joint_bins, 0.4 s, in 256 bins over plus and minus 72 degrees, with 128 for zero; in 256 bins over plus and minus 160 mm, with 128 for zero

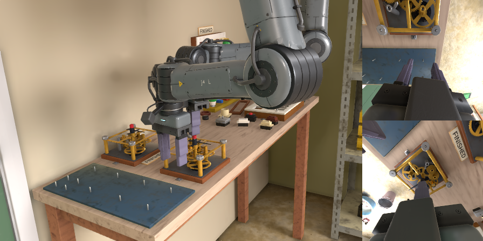R joints -6 -1 -32 98 -47 -95 14, 290 1 112, 0 0 -100, 90 -43 0, 0. L joints -24 8 -15 112 -25 -87 -57, 259 150 89, 0 0 -100, -98 17 0, 50. Torso joints 652. Base. Camera -260 836 455, 55 -78 -30, -82 -56 -6

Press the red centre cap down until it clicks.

131 131 124 123 129 133 131 0 128 128 128 128 128 128 128 134 128 128 128 128
